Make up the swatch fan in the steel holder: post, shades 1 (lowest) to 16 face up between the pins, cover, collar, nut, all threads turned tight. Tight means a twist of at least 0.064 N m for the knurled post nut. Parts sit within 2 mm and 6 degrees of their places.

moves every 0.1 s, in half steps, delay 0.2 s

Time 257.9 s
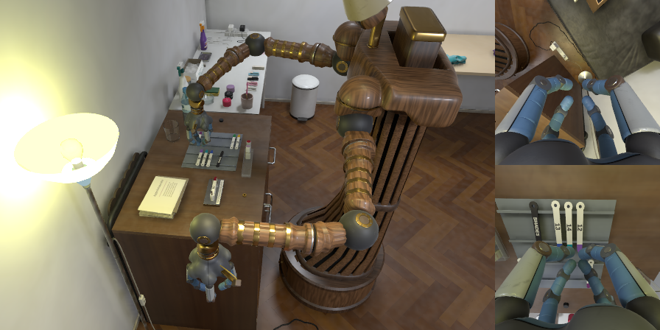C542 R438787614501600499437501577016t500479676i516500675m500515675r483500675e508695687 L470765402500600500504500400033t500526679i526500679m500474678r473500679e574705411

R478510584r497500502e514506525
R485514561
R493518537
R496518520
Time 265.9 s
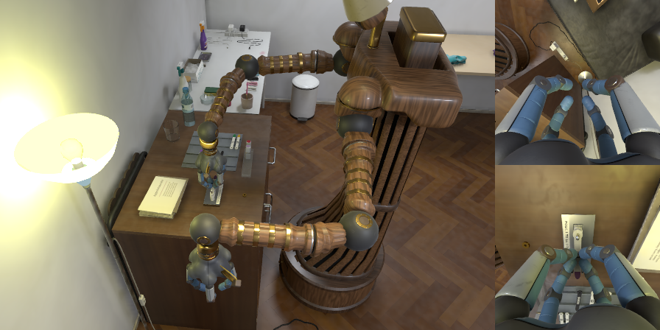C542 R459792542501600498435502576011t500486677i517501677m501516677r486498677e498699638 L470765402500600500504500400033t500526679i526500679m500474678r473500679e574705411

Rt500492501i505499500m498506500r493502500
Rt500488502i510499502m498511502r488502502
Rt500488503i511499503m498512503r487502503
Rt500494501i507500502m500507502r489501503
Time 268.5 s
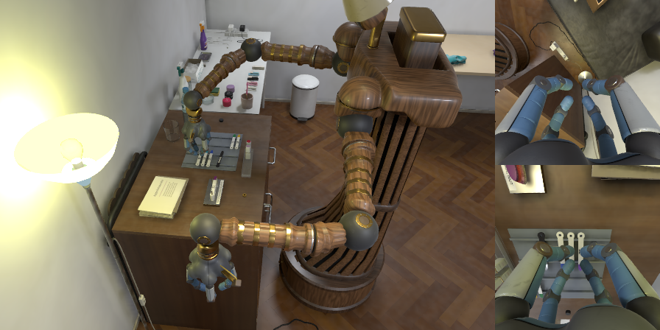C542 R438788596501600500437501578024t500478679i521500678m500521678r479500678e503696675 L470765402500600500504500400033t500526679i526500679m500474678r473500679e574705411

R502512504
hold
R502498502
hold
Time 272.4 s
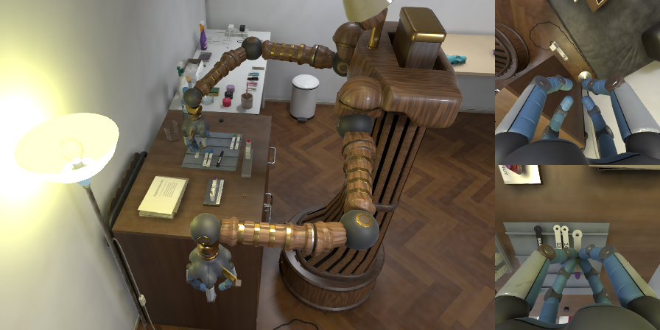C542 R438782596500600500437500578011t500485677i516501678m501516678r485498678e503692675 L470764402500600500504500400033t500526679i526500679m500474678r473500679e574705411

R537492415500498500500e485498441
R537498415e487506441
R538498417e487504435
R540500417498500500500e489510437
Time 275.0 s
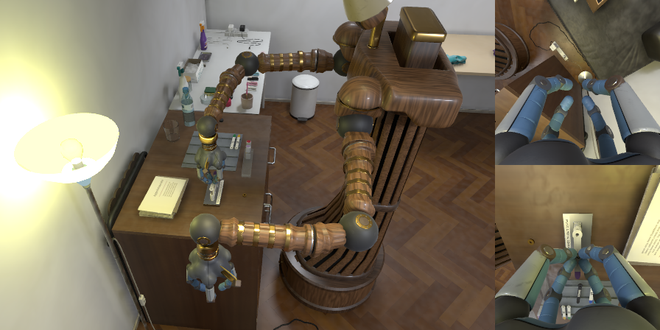C542 R459785542501600499436502577011t500485677i516501678m501516678r485498678e498696639 L470765402500600500504500400033t500526679i526500679m500474678r473500679e574705411

R502520502
R502520502
R502518502
R502514502m499494497e501504490
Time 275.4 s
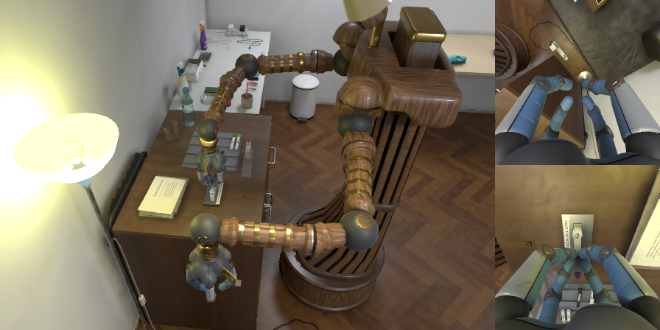C542 R459789542501600499436502577011t500485677i516501678m501516678r485498678e498699638 L470765402500600500504500400033t500526679i526500679m500474678r473500679e574705411

Rt500499500i498499498m499498498r502502498e501498492
Rt500493501i506499500m499506500r494502500
Rt500489501i511499501m499511501r488502501
Rt500489502i512499503m499512503r488502502
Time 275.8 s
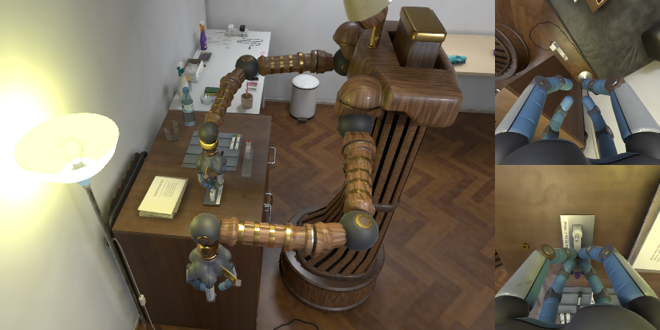C542 R459792542501600499436502577011t500485677i516501677m501516677r485498678e498699638 L470764402500600500504500400033t500526679i526500679m500474678r473500679e574705411

Ri510500502m499511503
Ri503500501m500504502
Rm500501500r499500500
Rm500499500
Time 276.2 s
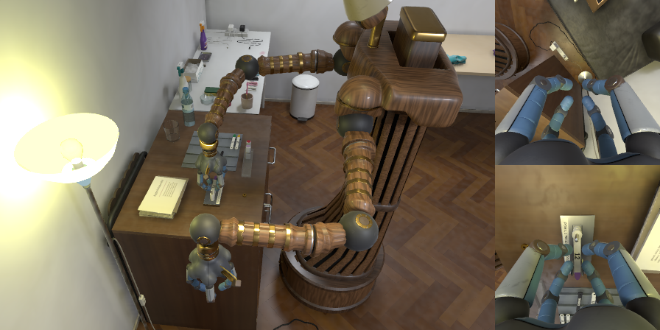C542 R459792542501600499436502577035t500473679i527500679m500527679r473500679e498699638 L470765402500600500504500400033t500526679i526500679m500474678r473500679e574705411

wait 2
R502480502
R502462502
R502454502
R503456508
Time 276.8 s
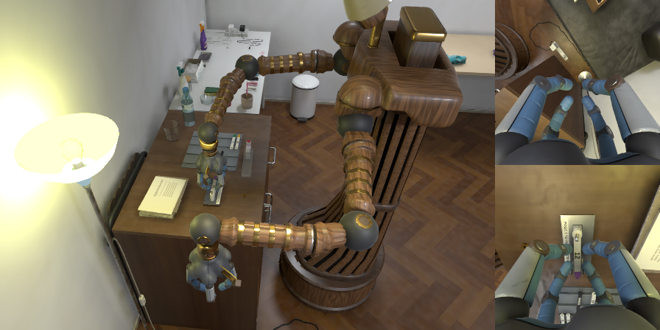C542 R459790542501600499436502577036t500472679i527500679m500528679r472500679e498698638 L470765402500600500504500400033t500526679i526500679m500474678r473500679e574705411

R499472532
R493494559500502500500t500503500i497500500m500496500r503500500e499494544
R488504583t500509500i491500500m500491500r508500500e503494560
R487504595t500513500i487500500m500487500r512500500e503500570
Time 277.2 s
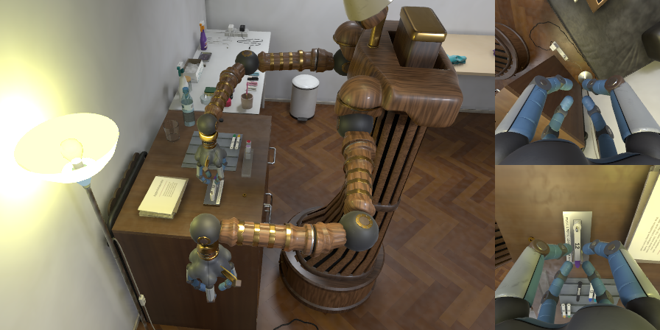C542 R459782545501600499436502577036t500472679i527500679m500528679r472500679e498695641 L470765402500600500504500400033t500526679i526500679m500474678r473500679e574705411

R488504599502500500500t500512500i488500500m500488500r513500500e507504570
R488506597t500504498i494500497m500494497r506500497e511498569
R487506595t500502499i497500499m500496499r503500499
R487504595500502500500t500502499i497500499m500497499r503500499
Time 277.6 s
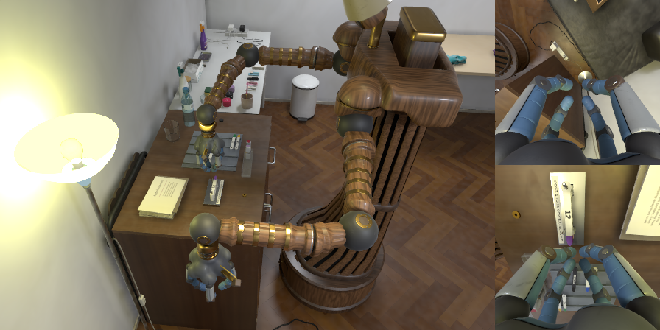C542 R456784564501600499437501577012t500485679i517500680m500516680r483500680e499694658 L470764402500600500503500400033t500526679i526500679m500474678r473500679e574705411

R488508597t500506498i493500497m500493497r507500498e517506565
R487512593t500501500i499500500m500499500r501500500e519502559
R492520573502500502500i498500499m500498499r501500499e513506539
R496528548t500501499i496500498m500496498r503500498
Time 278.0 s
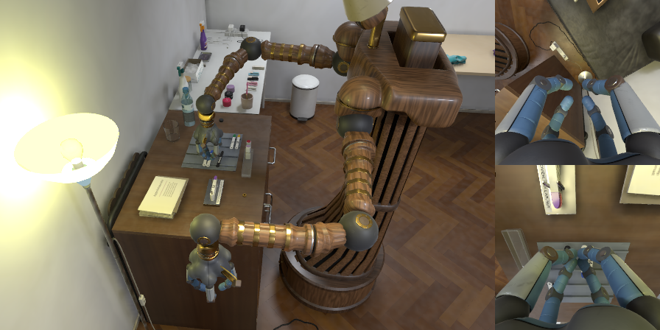C542 R452786588500600499437501578004t500488678i512500678m500512678r488500678e505693679 L470764402500600500504500400033t500526679i526500679m500474678r473500679e574705411

R498528526t500501499i498500499m500498499r501500499
R499522512t500502499i496500498m500496498r504500499
R500510504
hold
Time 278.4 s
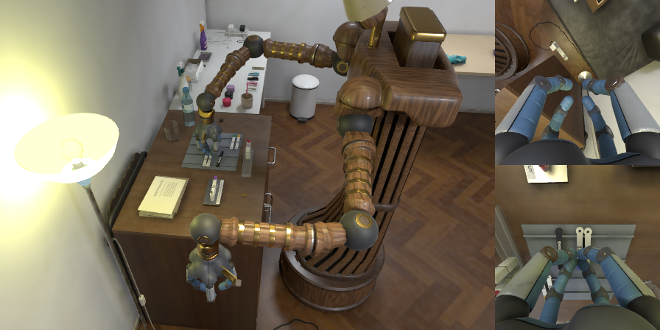C542 R451791597500600500437500578005t500488678i512500678m500512678r487500678e506696683 L470765402500600500504500400033t500526679i526500679m500474678r473500679e574706411

Rr503500498
Rt500502499
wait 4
R502516502
R502532502
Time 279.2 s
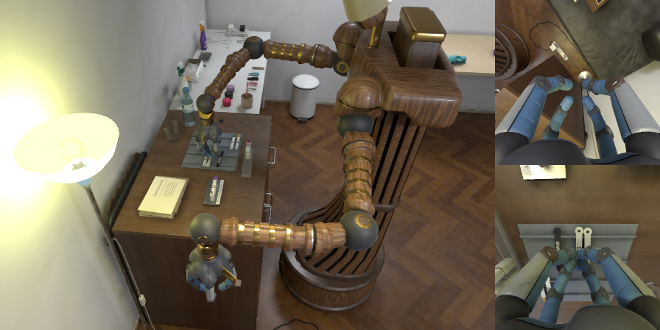C542 R451793597500600500437500578004t500488678i512500678m500511678r488500678e506697683 L470765402500600500504500400033t500526679i526500679m500474678r473500679e574706411

R502530502
R502518504500500500500e497508492
R510508503
R518500501
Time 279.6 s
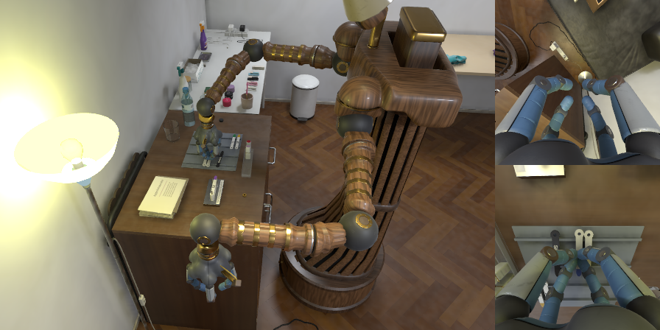C542 R451798597500600500437500578004t500488678i512500678m500511678r488500678e506700682 L470765402500600500504500400033t500526679i526500679m500474678r473500679e574706411

R520500498
R518498501
R512494501
R504486500
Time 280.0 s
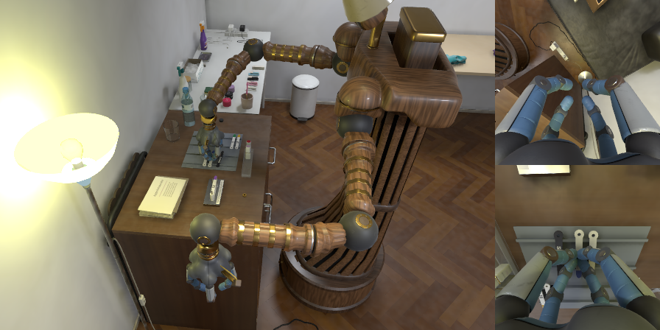C542 R453799597500600500437500578004t500488678i512500678m500511678r488500678e506700683 L470765402500600500504500400033t500526679i526500679m500474678r473500679e574706411

R494478500t500499500i500500499m500500499r500500499
R486476503t500493500i506500500m500507500r494500500
R490484503t500490501i510500501m500511501r490500501
R498494502i510500501m500510501
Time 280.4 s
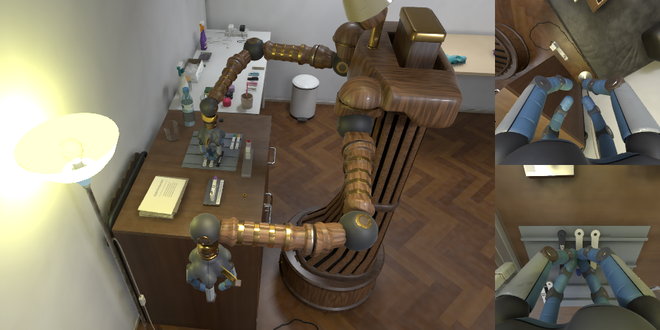C542 R454797597500600500437500578005t500487678i512500678m500512678r487500678e507699684 L470765402500600500504500400033t500526679i526500679m500474678r473500679e574706411

R502498502
hold
hold
hold
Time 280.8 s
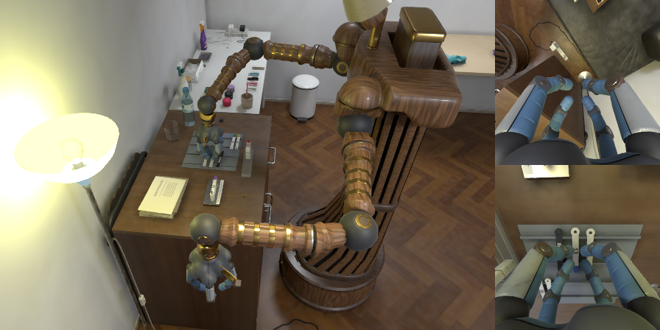C542 R452795597500600500437500578025t500478679i522500679m500522679r478500679e506698683 L470765402500600500504500400033t500526679i526500679m500474678r473500679e574706411

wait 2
R506508502
R510518501e497510492
R508520501e497508492
R504514502
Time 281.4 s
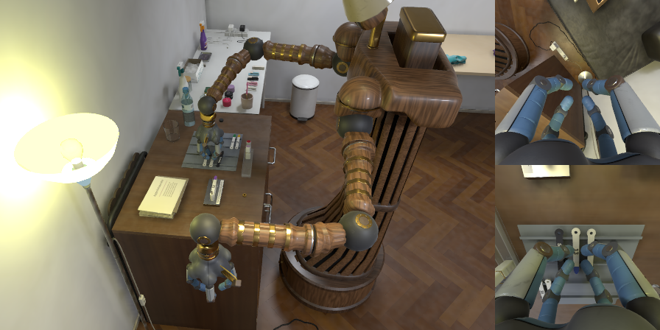C542 R453796597500600500437500578026t500477679i523500679m500523679r478500679e507699683 L470765402500600500504500400033t500526679i526500679m500474678r473500679e574706411

R504512502
R502510502
R502508502
hold
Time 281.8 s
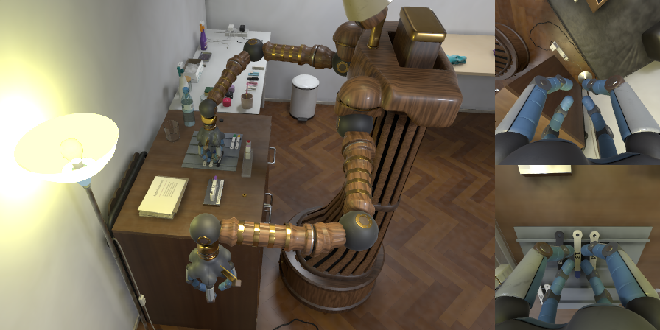C542 R453800597500600500437500578026t500477679i523500679m500523679r478500679e506700683 L470765402500600500504500400033t500526679i526500679m500474678r473500679e574705411

R502498502
Rt500506500i495500500m500495500r505500500
hold
Rt500506500i495500500m500495500r506500500
Rt500503498i497500498m500497498r503500498
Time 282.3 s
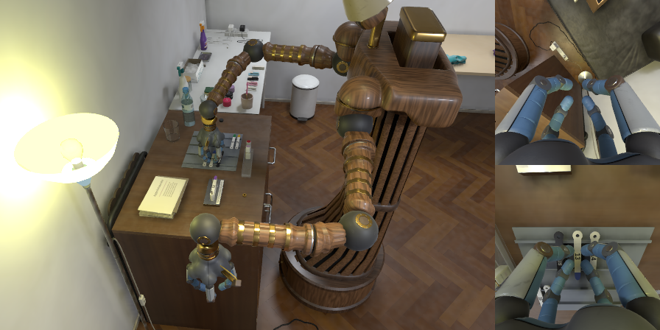C542 R453801597500600500437500578024t500479679i523500679m500522679r478500679e506701683 L470765402500600500504500400033t500526679i526500679m500474678r473500679e574705411

Rt500506496i493500496m500493496r507501496
Ri492499495m500492495r507501495
Rr505501497
Rt500504498i494499497m499495497r505501497
